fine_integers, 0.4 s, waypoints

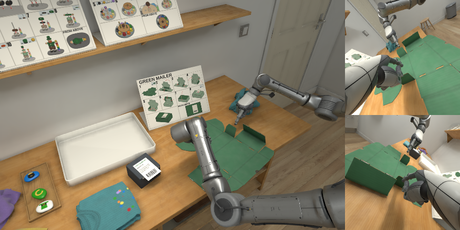R 709 -212 900, 1 3 -100, 18 98 3, 0, tips 27 85 102, 31 118 132, 5 44 70, -11 41 64. L 697 164 921, 1 -9 -100, -16 98 -9, 0, tips 27 -85 102, 31 -119 131, 5 -43 70, -11 -40 63. Base. Camera 174 795 1780, 59 -52 -62, -67 -74 -2
70897,-21164,89951,2785,31239,483,0,2716,8498,10184,3065,11849,13155,547,4397,7020,-1063,4089,6352,69667,16449,92085,-2490,31281,-1414,0,2726,-8548,10162,3087,-11851,13144,526,-4323,6997,-1086,-4049,6321,0,0,0

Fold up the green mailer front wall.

65409,-21620,91809,4112,31250,-3800,0,2726,8507,10172,3059,11848,13157,566,4355,6990,-1067,4047,6369,63439,6773,92177,-3911,31177,4560,0,2775,-8615,10133,3093,-11850,13145,554,-4282,6922,-1083,-4034,6307,-13,2,5
